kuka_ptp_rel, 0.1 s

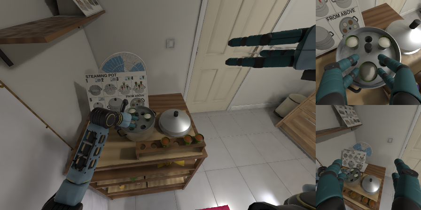R joints 30 66 40 142 -90 91 -57, 369 -280 564, 91 30 -29, 30 -95 -3, 112, tips 19 -66 131, 19 66 131, -19 66 131, -19 -66 131. L joints 22 7 -24 105 20 -82 87, 558 48 162, 54 -35 -77, -55 -83 -1, 40, tips 18 28 131, 19 -28 131, -19 -28 131, -19 28 131. Torso joints 802. Base. Camera 134 -17 652, 71 -13 -69, -18 -98 0

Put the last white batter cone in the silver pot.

L: PTP_REL {A1 -0.16, A2 -0.02, A3 -0.04, A4 -0.09, A5 -0.08, A6 0.23, A7 -0.04}
L: GRIP(41.6)
